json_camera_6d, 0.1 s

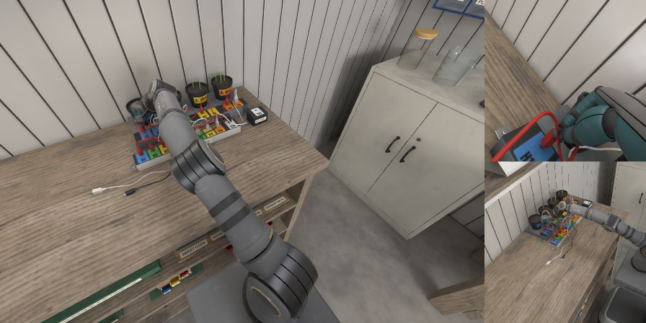R -363 -135 771, -25 62 75, -76 -60 24, 0, tips 6 39 104, 15 37 103, 6 38 55. Base. Head -30 49. Camera 570, 0 -66 -75
{"arm": {"position": [-0.363, -0.135, 0.771], "rotation": [-0.599, 0.506, -0.621, -0.760, -0.603, 0.242], "gripper": 0.000, "thumb": [0.006, 0.039, 0.104], "index": [0.015, 0.037, 0.103], "middle": [0.006, 0.038, 0.055]}, "base": [0.000, 0.000, 0.000], "head": [-0.532, 0.849]}

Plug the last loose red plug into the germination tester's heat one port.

{"arm": {"position": [-0.365, -0.137, 0.774], "rotation": [-0.599, 0.505, -0.621, -0.759, -0.604, 0.242], "gripper": 0.000, "thumb": [0.013, 0.046, 0.102], "index": [0.016, 0.033, 0.101], "middle": [0.006, 0.037, 0.055]}, "base": [0.000, 0.000, 0.000], "head": [-0.531, 0.849]}
